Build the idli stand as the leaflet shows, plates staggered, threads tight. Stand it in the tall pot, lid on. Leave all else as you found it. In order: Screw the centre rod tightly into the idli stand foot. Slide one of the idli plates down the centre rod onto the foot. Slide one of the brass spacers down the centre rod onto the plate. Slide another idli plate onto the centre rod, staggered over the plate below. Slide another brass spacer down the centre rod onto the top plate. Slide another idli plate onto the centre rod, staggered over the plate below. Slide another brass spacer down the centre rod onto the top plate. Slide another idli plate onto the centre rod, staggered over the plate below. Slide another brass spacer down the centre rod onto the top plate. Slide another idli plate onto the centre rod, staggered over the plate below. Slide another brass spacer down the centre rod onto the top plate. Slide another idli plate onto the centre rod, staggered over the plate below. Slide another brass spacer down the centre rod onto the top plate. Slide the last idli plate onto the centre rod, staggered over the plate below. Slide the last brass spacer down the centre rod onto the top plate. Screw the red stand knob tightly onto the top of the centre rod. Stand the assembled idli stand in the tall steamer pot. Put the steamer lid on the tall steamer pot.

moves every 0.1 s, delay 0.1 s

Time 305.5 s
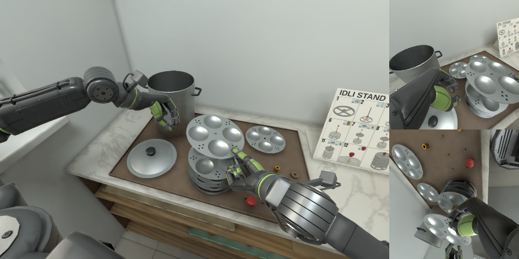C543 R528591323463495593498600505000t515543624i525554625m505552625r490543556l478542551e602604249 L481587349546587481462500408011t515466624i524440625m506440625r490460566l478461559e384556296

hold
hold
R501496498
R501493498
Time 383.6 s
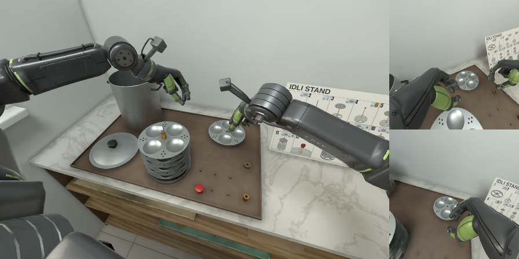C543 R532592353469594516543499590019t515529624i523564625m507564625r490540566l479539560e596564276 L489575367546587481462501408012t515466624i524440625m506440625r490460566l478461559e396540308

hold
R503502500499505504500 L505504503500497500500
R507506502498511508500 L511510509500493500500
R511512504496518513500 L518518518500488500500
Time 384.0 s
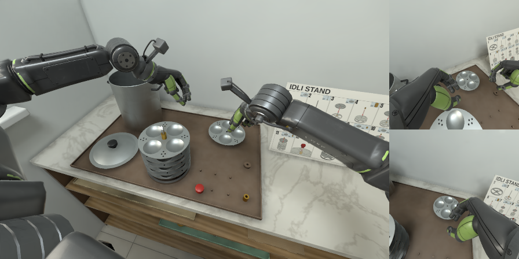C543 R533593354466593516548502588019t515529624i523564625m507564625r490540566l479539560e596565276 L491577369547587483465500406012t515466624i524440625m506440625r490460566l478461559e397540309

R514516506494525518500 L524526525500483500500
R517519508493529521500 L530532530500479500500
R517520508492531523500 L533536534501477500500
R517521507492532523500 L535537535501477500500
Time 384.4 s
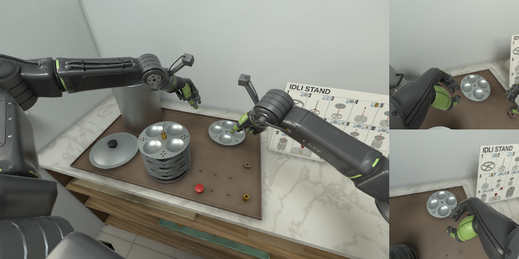C543 R538601357449582525573527562019t515529624i523564625m507564625r490540566l479539560e595572275 L502590381550587495491499400012t515466624i524440625m506440625r490460566l478461559e408538317

R516522507493532523500 L535537536501476500500e560509528
R516522507493532523500 L535537536501476500500e565514524
R516522507492532523500 L535536535501477500500
R515521508492532523500 L533533532501478500500
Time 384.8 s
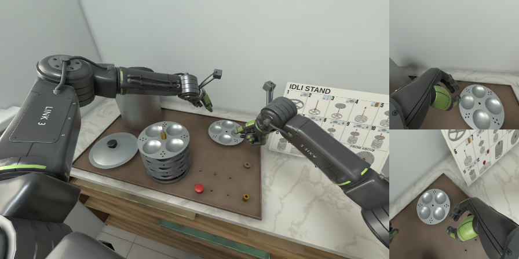C543 R545610362439566544578560518019t515529624i523564625m507564625r490540566l479539560e593581272 L517607398548587512525499403012t515466624i524440625m506440625r490460566l478461559e432542329

R514521507493532523500e489520497 L530530529501479500500
R513520506493531522500e489519497 L526527525501482500500
R512519506493529521500e489515498 L522524519501486500500
R509517506494525518500 L515524509501491500500
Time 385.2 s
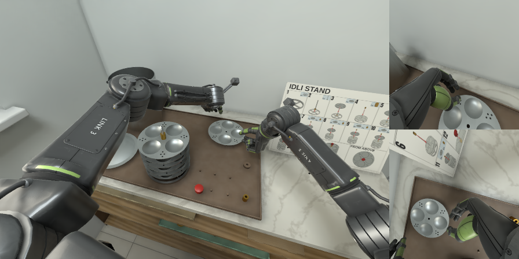C543 R551620366445551566551583478019t515529624i523564625m507564625r490540566l479539560e589590270 L528621411543587525551499414012t515466624i524440625m506440625r490460566l478461559e460554332

R507517505495520515500 L508523501501495500500
R503518505497514510500 L503518497501497500500
R500518505498509506500 L501511497
R499515504 L500505498
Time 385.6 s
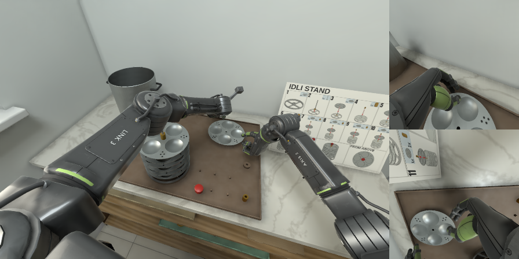C543 R554628370454546576525589462019t515529624i523564625m507564625r490540566l479539560e585594270 L532631412541587528557500418012t515466624i524440625m506440625r490460566l478461559e471563329

R498511503
R499506501
R500501499500501500500 L499498498
hold
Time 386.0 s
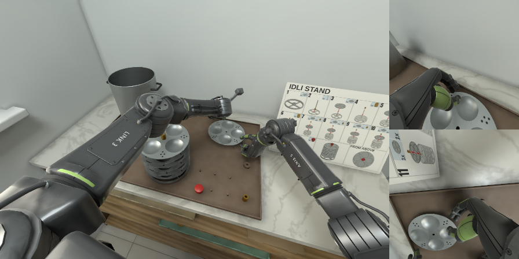C543 R554633371455546577523589461019t515529624i523564625m507564625r490540566l479539560e583596271 L532632412541587529557500418012t515466624i524440625m506440625r490460566l478461559e472564329

hold
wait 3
R500498499 L499498497
hold
hold
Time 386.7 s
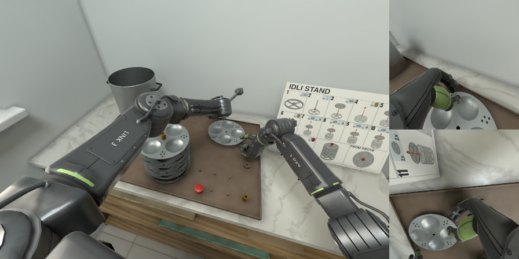C543 R554633372456546577522589460019t515529624i523564625m507564625r490540566l479539560e583596271 L532632412541587529557500418012t515466624i524440625m506440625r490460566l478461559e472564329

hold
L498505497
L497511496500500499500
L497512496
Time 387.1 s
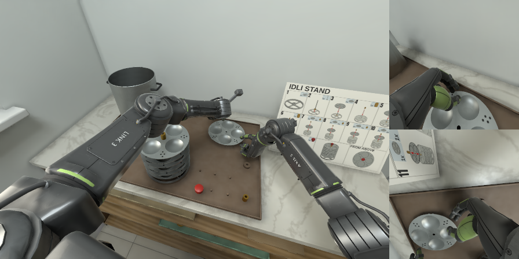C543 R554633372456546577522589460019t515529624i523564625m507564625r490540566l479539560e583596271 L531634412541587529557500418012t515466624i524440625m506440625r490460566l478461559e472565329

L498509497
L499507497
L500506497
L500505498
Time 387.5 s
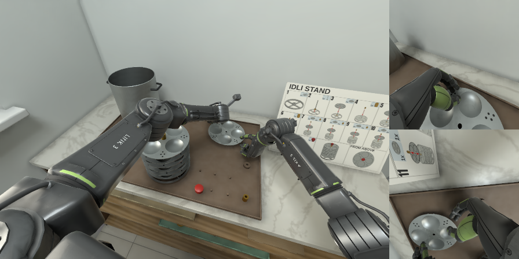C543 R554633372456546577522589460019t515529624i523564625m507564625r490540566l479539560e583596271 L531638411541586529557500418011t515466624i524440625m506440625r490460566l478461559e472568329

L500505498
Lm500500501
L500503497
hold
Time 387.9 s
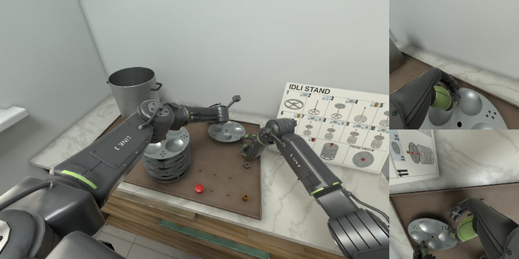C543 R554633372456546577522589460019t515529624i523564625m507564625r490540566l479539560e583596271 L531639412541586529557500418011t516466624i524440625m506440625r490460566l478461559e472569329

Lt498502500
Lt498502501
Lt498503501
R499499500
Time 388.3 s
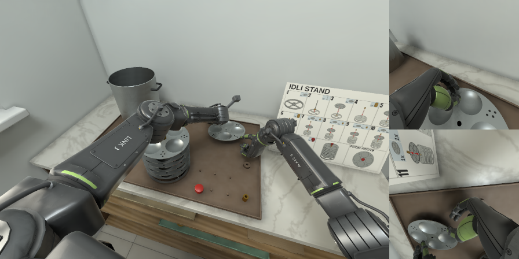C543 R554633372456546577522589460019t515529624i523564625m507564625r490540566l479539560e583596271 L531639412542586529557500418011t516465624i524440625m506439626r490460566l478461559e472569329

R496499504 Lt497503501
R493500509501501500500
R492501511 Lt497504501
R493501511t500505500i500496500m500496500
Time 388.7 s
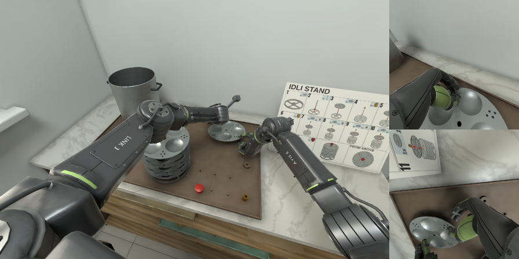C543 R552633375456545578522589461019t515529624i523564625m507564625r490540566l479539560e580594273 L531639412542586529557500418011t516465624i524440625m506440626r490460566l478461559e472569329

R494501511 Lt497504500
R495501509i500496500m500496500
R497500504t500504500i500496500m500495500
Rt500504500i500496500 Lt496504501m501500500
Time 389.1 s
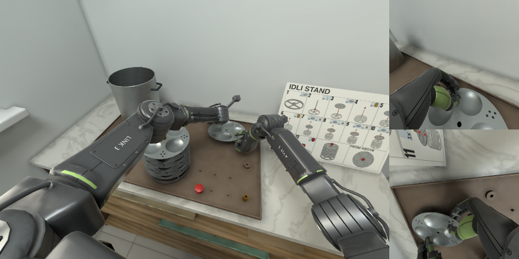C543 R549634380456545578522589461010t515534624i523559625m507560625r490540566l479539560e575591277 L531639412542586529557500418011t516466624i524440625m506440625r490460566l478461559e473569329

Rt500504500i500496500m500495500
Rt500504500i500496500m500495500 L500501497t496505501
Rt500504500i500495500m500495500 L500496497m499500500e502497500
Rt500504500i500495500m499500500 L500490497e501491501
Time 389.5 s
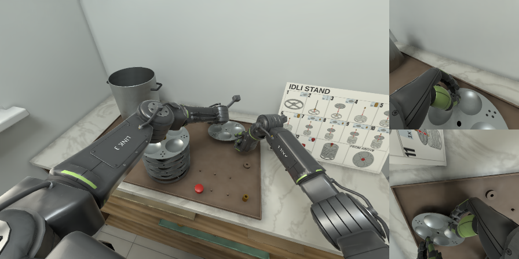C543 R549634380457545578522589461001t515539624i524555625m507554626r490540566l479539560e574591277 L531639412542586529557500418011t515466624i524440625m507440625r490460566l478461559e472569329

Rt501507498i499497499m499496498l500500499 L500485497
Rt502522490i498491495m499489494r500500498l500500497 L499484498t501499500
Rt504533481i496484491m499483489r500500497 L499490498t502497500
Rt505535480i496483491m498482489r500500497l501500497 Lt503497500
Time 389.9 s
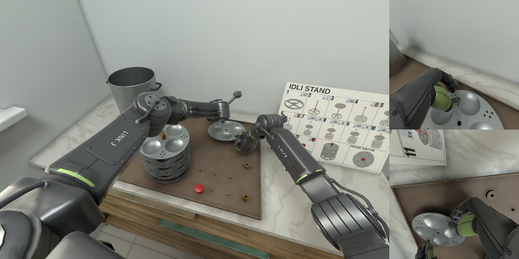C543 R549634379457545578522589461000t515542624i524553625m507553625r490540565l478539558e575591277 L531634411542586529557500418015t513469625i524440625m506440625r490460566l478461559e471564329

Ri495482492m498481489r500500497
Ri495482491r500500497l501501498
Rr500500497l500501498
Rr500500497l500500498
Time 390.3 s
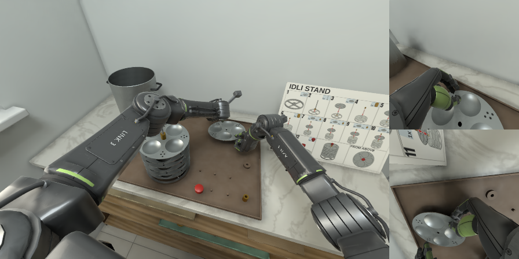C543 R549634379457545578522589461000t516542623i524553625m507553625r490540561l479540555e575591277 L531634411542586529557500418012t515467625i524440625m506440625r490460566l478461559e471564330

Rl500500498 L499493499
Rr500501498l500501498 L498483501
R501496498502500501500 L493474499500503500500
R501492496505500503500 L486469491500508500500
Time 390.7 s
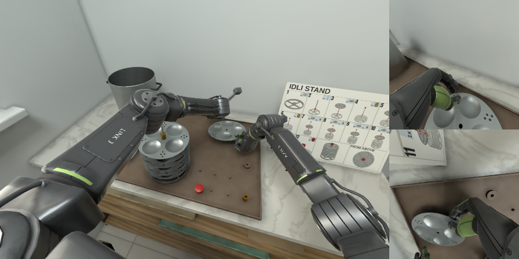C543 R549634379456545578522590461000t516542624i526552625m507553625r491541558l479541552e575591277 L530629412542586528557500418012t515467625i524440625m506440625r490460566l478461559e470562330

R501487495510500505500r499501499l500501498 L478466482500513500500
R501481495515500508500 L472464472500517500500e441468502
R502475495518500510500 L468463465500521500500e435468495
R500469497519500511500t504535480i494484492r500501499 L466461461499523500500e434473488
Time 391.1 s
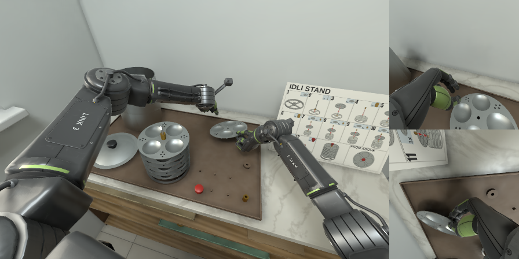C543 R550627378453526584513596477000t516541624i526551624m507552625r490542557l478542551e581597270 L520614403547586520538500407012t515467625i524440625m506440625r490460566l478461559e449550332

R500467499518500510500 L465459460499524501500e435477481
R500467499515500509500 L465458461499524501500e438481475
R503470493511500507500m498485491r500501499 L466460462499524500500e445486472
R510473480507500503500 L469462464499523500500
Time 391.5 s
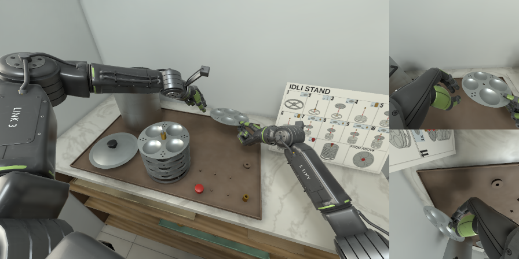C543 R549612378451499587499600501000t516541624i518553625m506551624r490542556l478542550e586603264 L505597386550587502504500400012t515467625i524440625m506440625r490460566l478461559e420539324

R517473469503500501500 L473465467499521500500
R520474461501500501500e523505475 L477469471500518500500
R521473459t503535480i501482491 L481473476500516500500
R520474460 L484479481499513500500
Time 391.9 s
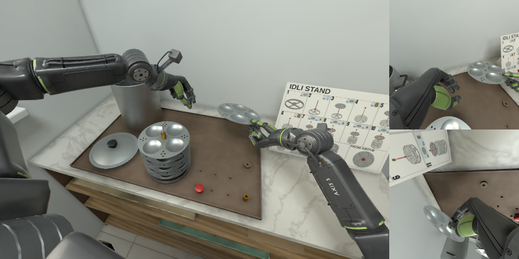C543 R557600364452494587497600505000t516541624i518553625m506551624r490543555l478542550e595605254 L494582373549586488475501403012t515467625i524440625m506440625r490460566l478461559e401538312

R518476464 L488484486499510500500
R516479468t502535480i497483492 L492488490500507500500
R514482473 L495492493500504500500
R511485477i496485493
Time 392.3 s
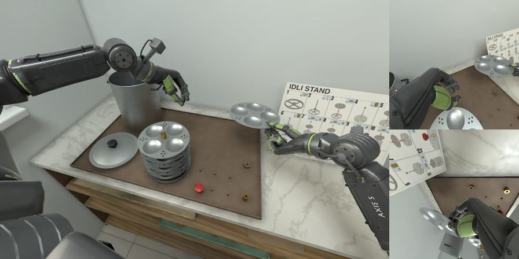C543 R564590350452494587497600505000t516541624i525551625m507552625r490543555l478542550e605604244 L488576367547586481462501407012t515467625i524440625m506440625r490460566l478461559e395540308

R509488482
R507491487i493488494m498484490
R504495492
R502497496
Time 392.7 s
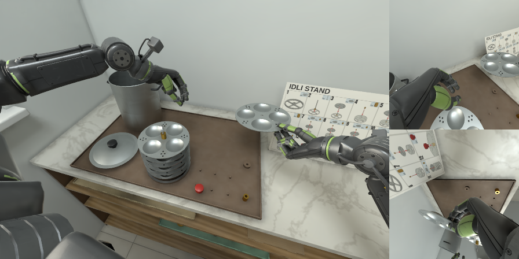C543 R568586343452494587497600505000t515541624i524552625m506552625r490543555l478542550e609602239 L488576367547586481462500408012t515467625i524440625m506440625r490460566l478461559e395540307

Ri496484492
hold
hold
Ri494487494
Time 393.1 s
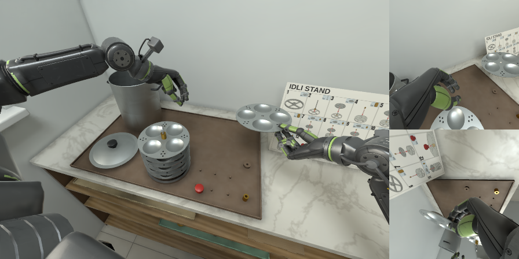C543 R568586342452494587497600505000t515540624i527550624m505552624r490543555l478542550e610602238 L488576367547586481462500408012t515467625i524440625m506440625r490460566l478461559e395540307

hold
Rt504537479
Ri493486493
hold
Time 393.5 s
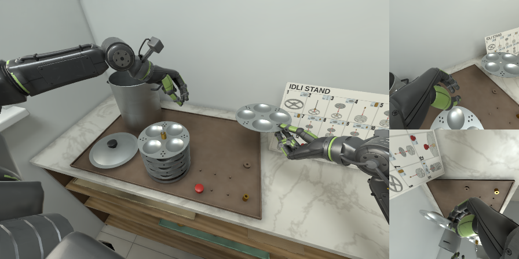C543 R568586343452494587497600505000t515540624i527551624m505552624r490543555l478542550e610602238 L488576367547586481462500408012t515467625i524440625m506440625r490460566l478461559e395540307

hold
B500502500
B499509500
Rt505537479i492485492 L500499499 B497521500
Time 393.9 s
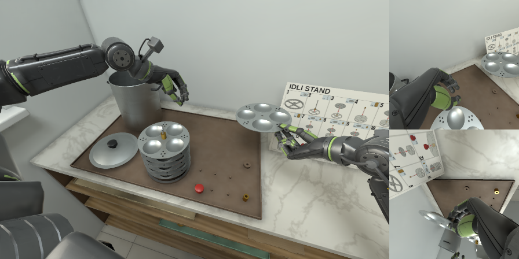C543 R568586343452494587497600505000t515540624i527550624m505552624r490543555l478542550e610602238 L488576367546586481462500408012t515467625i524440625m506440625r490460566l478461559e395540308

B495533501
B493543501
B492550501
B492553501
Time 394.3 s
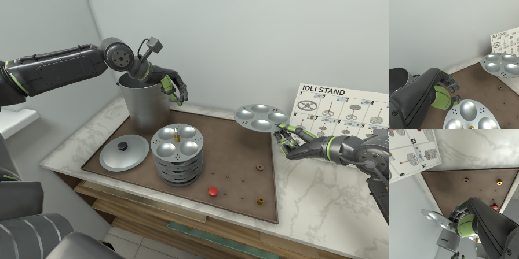C543 R567586343451494587497600505000t514541624i524552625m505552624r490543555l478542550e611602238 L487576367546586481462500408012t515467625i524440625m506440625r490460566l478461559e396541307

B492551501
B493547501
B494540500
B495531500
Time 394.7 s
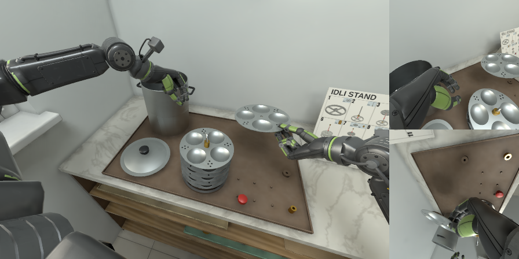C543 R568586342452494587498600505000t514541624i524552625m505552624r490543555l478542550e613602237 L489576367547586481462500408012t515467625i524440625m506440625r490460566l478461559e398540307

B497519500
B499508501
hold
hold
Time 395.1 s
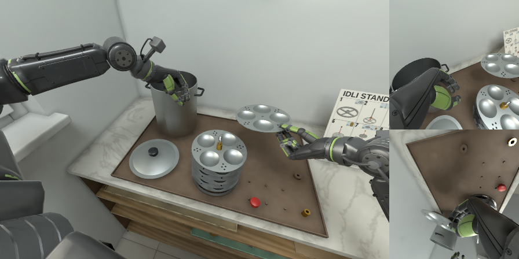C543 R569586342452494587497600505000t514541624i524552625m505552624r490543555l478542550e612602237 L490576367547586481462500408012t515467625i524440625m506440625r490460566l478461559e397540308

hold
R496498499
hold
Ri495483491m499485492
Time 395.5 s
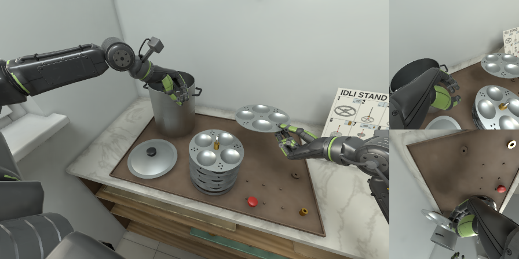C543 R568586342452494587497600505000t514541624i524552625m505552624r490543555l478542550e610602238 L488576367547586481462500408012t515467625i524440625m506440625r490460566l478461559e395540308

hold
hold
Rt506537478m497486492
R500498498500499500500 L500499497
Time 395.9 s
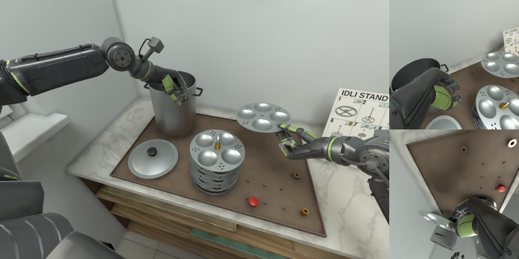C543 R568586342452494587497600505000t514541624i524551624m508552625r490543555l478542550e610602238 L488576367547586481462500408012t515467625i524440625m506440625r490460566l478461559e395540308

R500496495500496500500 L497503491
R500492492501491500500 L494508483
R500488488501485500500m498484491 L492513473
R500485484500481500500 L491517467
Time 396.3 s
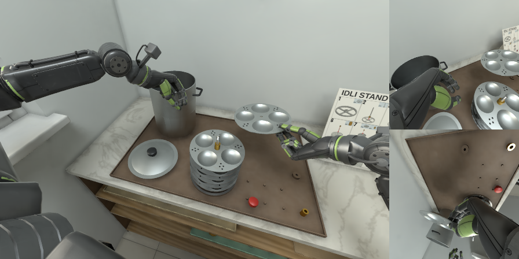C543 R567584340443494582497600505000t514541624i524551624m507552625r490543555l478542550e611601237 L486579362547586481462500408012t515467625i524440625m506440625r490460566l478461559e393542305

R499485484500481501500 L492516469
R497487487501484501500 L493513475
R491492489501490500500 L495509483
R485496491500495500500 L497505489500501501500
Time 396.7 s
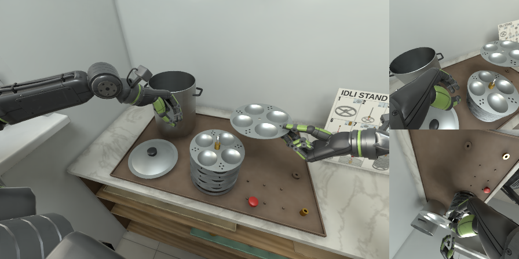C543 R565578334424494565495600504000t514541624i524551624m507552625r490543555l478542550e614596238 L483585350547586481462500408012t515467625i524440625m506440625r490460566l478461559e386549298

R485499493 L499502493
R489499495
Rt508537478i495483491
R499499498 L500499499
